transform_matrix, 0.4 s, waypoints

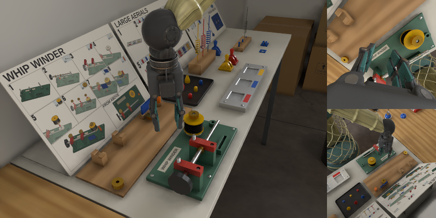R 808 116 118, 0 0 -100, -86 -51 0, 44. Camera 557 653 537, 36 -75 -55, -91 -40 -5
matrix: 0.510 -0.860 -0.002 0.808 -0.860 -0.510 -0.001 0.116 0.000 0.003 -1.000 0.118; gripper: 0.044

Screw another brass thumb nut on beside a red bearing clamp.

matrix: 0.987 -0.160 0.005 0.835 -0.160 -0.987 0.008 0.182 0.003 -0.008 -1.000 0.111
